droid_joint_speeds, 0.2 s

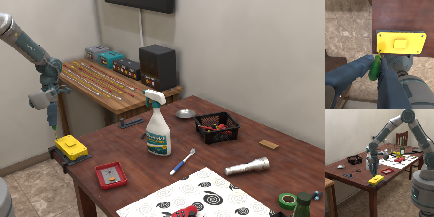R joints 20 26 112 9 45 -145, 492 -143 131, -1 12 -99, -88 -47 -5, 17. Torso joints 108. Base. Camera -763 -755 780, 90 11 -42, 9 -99 -5

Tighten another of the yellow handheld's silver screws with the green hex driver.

[0.00, 0.04, 0.02, 0.00, -0.05, -0.06, 1.00, 0.000, 0.000, 0.000, 0.00]
